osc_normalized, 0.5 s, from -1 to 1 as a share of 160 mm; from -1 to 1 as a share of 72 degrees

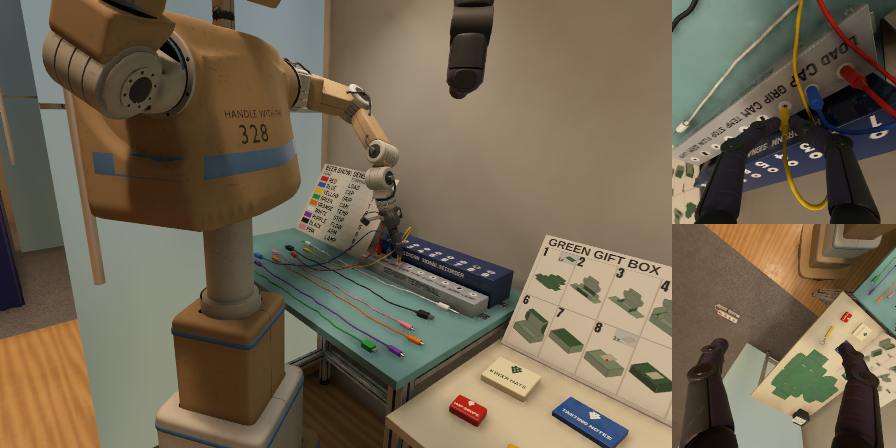R 418 -397 1372, 0 0 -100, 0 100 0, 126, tips 0 -74 146, 0 74 147. L 306 468 924, 29 12 -95, -37 93 1, 7, tips 0 13 146, 0 -10 146. Base. Camera 413 -678 1352, -25 92 -29, 96 27 3

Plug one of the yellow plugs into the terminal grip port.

[0.000, 0.000, 0.000, 0.000, 0.000, 0.000, -1.00, 0.000, 0.000, 0.000, 0.000, 0.000, 0.000, -0.001, -0.002, -0.032, 0.000, 0.000, 0.000, 0.99, 0.000, 0.000, 0.000, 0.000, 0.000, 0.000, 0.000, 0.000, 0.000]
